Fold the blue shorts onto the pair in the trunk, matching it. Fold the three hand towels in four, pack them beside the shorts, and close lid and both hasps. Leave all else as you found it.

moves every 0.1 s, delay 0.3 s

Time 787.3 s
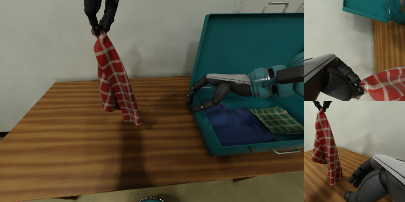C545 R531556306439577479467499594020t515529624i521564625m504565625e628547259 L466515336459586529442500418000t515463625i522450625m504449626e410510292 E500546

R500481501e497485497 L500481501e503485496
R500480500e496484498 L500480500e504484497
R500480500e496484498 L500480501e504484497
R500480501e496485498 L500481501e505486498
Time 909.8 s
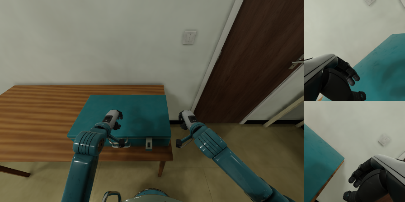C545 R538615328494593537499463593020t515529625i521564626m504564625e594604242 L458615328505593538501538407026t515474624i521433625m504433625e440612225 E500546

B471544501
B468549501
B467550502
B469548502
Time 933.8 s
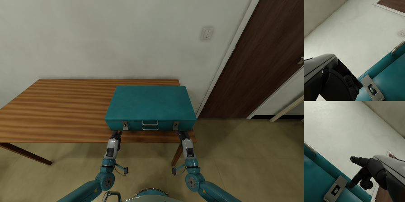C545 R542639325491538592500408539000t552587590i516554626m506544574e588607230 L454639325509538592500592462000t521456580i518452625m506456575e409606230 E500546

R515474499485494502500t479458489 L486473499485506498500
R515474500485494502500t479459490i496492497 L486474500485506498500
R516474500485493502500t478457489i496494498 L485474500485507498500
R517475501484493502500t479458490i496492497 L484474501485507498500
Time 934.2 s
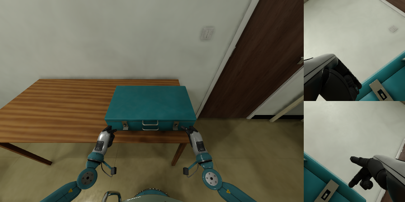C545 R547628323483559579498419559000t552587590i516556627m506544574e601599220 L449628323518559579498580441000t521456580i518452625m506456575e395597221 E500546

R518476501484494502500t479459490 L483476502484506498500
R519477501484494502500t478457489i496494498 L482478501483506498500
R520478501484494502500t478457489 L481478501483506498500
R521478501484494502500t479458489 L480478501484506498500
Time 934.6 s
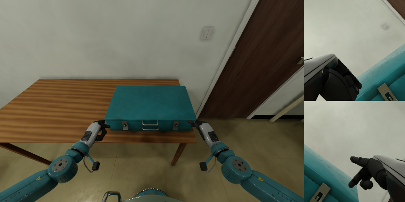C545 R553618323474574562493434575000t552587590i516555626m506544574e617587223 L443618323526574562493566425000t521456580i518452625m506456575e380583223 E500546

R521480501485495502500t479459490 L481480502486505498500
R519483501486496502500t478457489 L483483502487504499500
R515487501489496502500t479459490i496494498 L486487501489504499500
R511490501493497501500t479458489i496493498 L489490501492503499500
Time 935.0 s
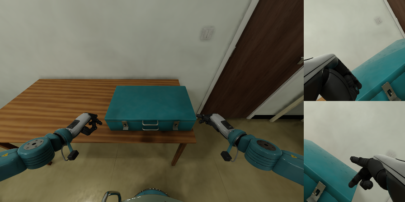C545 R561609322468585541487453587000t552587590i516556627m506544574e631562234 L435609322533585541487547413000t521456580i518452625m506456575e367557234 E500546

R506494501496499501500t478457489 L494494500
Rt479459490i496494498
R501500500t479459490i496494498 L500500500
Rt479459490
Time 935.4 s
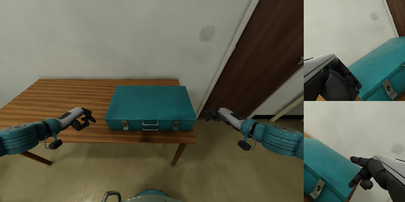C545 R567604322464589528484465592000t552587590i516555627m506544574e635544237 L430604322536589527483535408000t521456580i518452625m506456575e364541237 E500546

Rt478457489i496494498
Rt478457489
Rt479459490i496494498 Lt500499507i499493502m500500503
Rt479459490 Lt499505525i499476504m499497519
Rt478457489 Lt496527542i501456503m498475542
Rt479459490 Lt495552536i502454499m498451546
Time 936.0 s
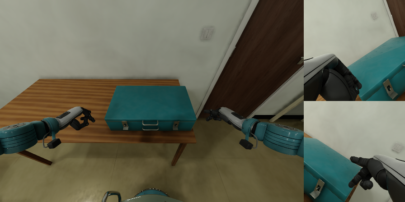C545 R567604322464589527484465592000t552587590i516556627m506544574e635543238 L429604322536589527483535408000t521456580i518452625m506456575e364540237 E500546

Rt479459490 Lt496549520i503467497m499442531
Rt478458489i496494498 Lt498534503i504478495m500457510
Rt479459490i496493497 Lt499515498
Rt479459489 Lm500493499
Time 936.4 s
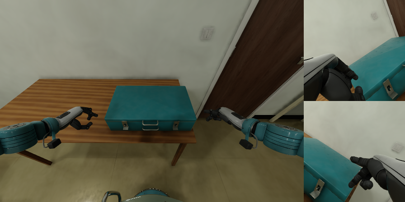C545 R567604322464589527484465592000t552587590i516556627m506544574e635543238 L429604322536589527483535408035t517477620i518416629m504437615e364540237 E500546

Rt478457489i496494498
Rt481462492i495500500 Li500496499
Rt481460503i494510501m499500507
Rt477445524i495525501m498508528
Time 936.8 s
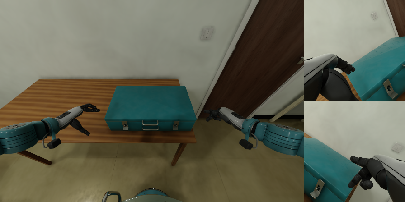C545 R567604322464589527484465592000t552587590i516553626m506544574e635543238 L429604322536589527483535408096t515512623i521398625m504394625e364540237 E500546

Rt476430531i497539498m498534546
Rt471406534i499539496m497558543
Rt472396536i500528495m498548524
Rt471397538i500516496m500529506
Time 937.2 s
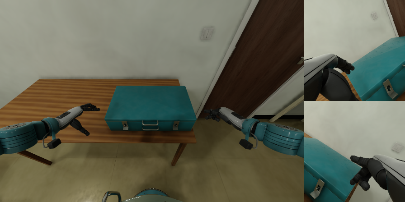C545 R567604322464589527484465592000t555589587i514570629m506545591e635543238 L429604322536589527483535408096t515512623i521394624m504394625e364540237 E500546

Rt470396537m502514500
Rt473397537m502510500
Rt472394535i500502499
Rt472396536
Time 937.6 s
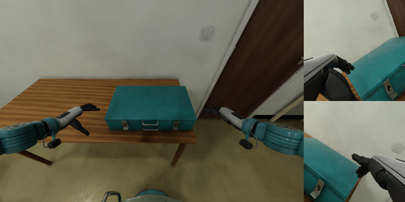C545 R567604322464589527484465592000t554591585i513604624m502598625e635543238 L429604322536589527483535408096t515512623i521394624m504394625e364540237 E500546

Rt473394535
Rt474396536
Rt470394535
Rt471394535
Rt471391534
Rt472394535
Rt473393535i500501500
Rt472392534
Rt473393535
Rt475396535
Rt475395535
Rt470394535
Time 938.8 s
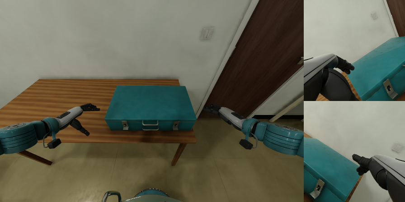C545 R567604322464589527484465592001t552591586i515609623m503606625e635543238 L429604322536589527483535408096t515512623i521394624m504394625e364540237 E500546

Rt470393535
Rt471393535
Rt471393535
Rt473394536
Rt469393535
Rt473394536
Rt472391535
Rt470390534
Rt471392535
Rt471394536i500501500
Rt471392535
Rt473392535
Rt471393536
Rt472392536
Rt473394536
Rt470392535
Rt473394536
Rt470395537
Rt471393536
Rt471390535
Rt470392536
Rt471393536
Rt472392536
Rt469392536
Rt473393536
Rt486403538i503510495
Rt514431533i505509497
Rt526462519i506508497
Rt516491502i505507496
Rt505505493i503507496
Rt503476507i502507496
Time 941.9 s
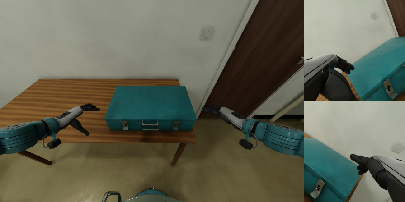C545 R567604322464589527484465592016t565580594i519615620m504606625e635543238 L429604322536589527483535408096t515512623i521394624m504394625e364540237 E500546

Rt508468510i502509494
Rt508471507i502507495
Rt500474506i502506496
Rt498475505
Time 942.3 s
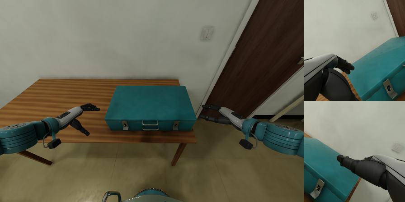C545 R567604322464589527484465592042t579558602i523624615m504606625e635543238 L429604322536589527483535408096t515512623i521394624m504394625e364540237 E500546

Rt497478504i501505496
Rt493481504i501505495
Rt491479503i501505495
Rt491479502i501506494
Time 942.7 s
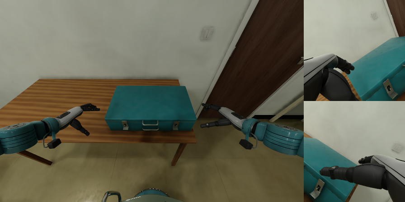C545 R567604322464589527484465592079t581524610i525630611m504606625e635543238 L429604322536589527483535408096t515512623i521394624m504394625e364540237 E500546

Rt493480500i501508492
Rt493484500i501509491
Rt489489502
Rt488494504
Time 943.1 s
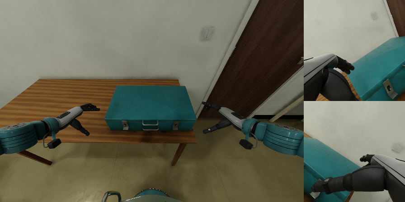C545 R567604322464589527484465592096t572501613i526636605m504606625e635543238 L429604322536589527483535408096t515512623i521394624m504394625e364540237 E500546

Rt487497504i500500499
Rt486498504i500500499
Rt486499504i500500499
Rt482499505
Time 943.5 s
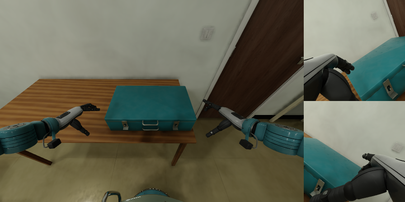C545 R567604322464589527484465592096t560487615i527644597m504606625e635543238 L429604322536589527483535408096t515512623i521394624m504394625e364540237 E500546

Rt482500504
Rt484500503i500500501
Rt486501502
Rt486501501
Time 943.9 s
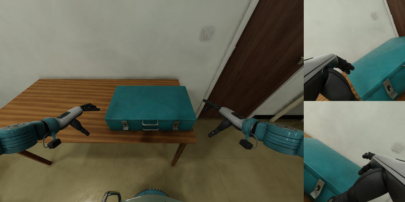C545 R567604322464589527484465592096t541486621i527644596m504606625e635543238 L429604322536589527483535408096t515512623i521394624m504394625e364540237 E500546

Rt486501501
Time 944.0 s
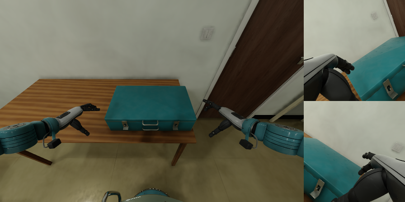C545 R567604322464589527484465592096t535486622i527644596m504606625e635543238 L429604322536589527483535408096t515512623i521394624m504394625e364540237 E500546

hold
hold
Ri500500499
hold
hold
hold
hold
hold
Ri500500501
hold
hold
hold
Ri500500499
Ri500500499
hold
hold
hold
Ri500500501
hold
hold
hold
Ri500500499
hold
Ri500500499
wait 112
done
